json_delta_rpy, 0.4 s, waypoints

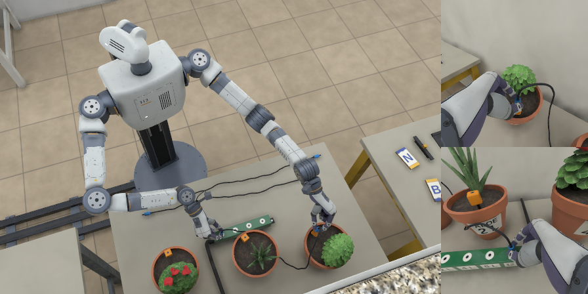R 636 -16 74, 35 55 -76, 84 -54 0, 1, tips 15 36 124, 16 59 125, 7 45 63, -10 43 56, -22 42 51. L 841 283 213, 41 -49 -77, -80 -60 -3, 1, tips 18 -36 124, 16 -59 125, 7 -45 63, -10 -43 56, -22 -41 51. Base. Camera 1007 -219 1540, -42 24 -87, 52 85 -1

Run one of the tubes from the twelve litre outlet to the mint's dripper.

{"right": {"position": {"x": -0.3, "y": -0.1, "z": -10.3}, "rotation": {"roll": 0.0, "pitch": 0.1, "yaw": 0.0}, "grip": 0.00, "thumb": {"thumb_x": 3.9, "thumb_y": 28.3, "thumb_z": -13.0}, "index": {"index_x": 5.6, "index_y": -28.2, "index_z": -13.9}, "middle": {"middle_x": 0.0, "middle_y": 0.1, "middle_z": 0.0}, "ring": {"ring_x": -0.1, "ring_y": 0.3, "ring_z": -0.4}, "little": {"little_x": 0.5, "little_y": -0.2, "little_z": 0.3}}, "left": {"position": {"x": -0.1, "y": -0.3, "z": -13.7}, "rotation": {"roll": 0.0, "pitch": 0.2, "yaw": 0.0}, "grip": 0.00, "thumb": {"thumb_x": 0.9, "thumb_y": -28.9, "thumb_z": -14.0}, "index": {"index_x": 6.0, "index_y": 30.1, "index_z": -15.0}, "middle": {"middle_x": 0.0, "middle_y": -0.1, "middle_z": 0.0}, "ring": {"ring_x": -0.1, "ring_y": 0.4, "ring_z": -0.1}, "little": {"little_x": 0.5, "little_y": 0.2, "little_z": 0.2}}}
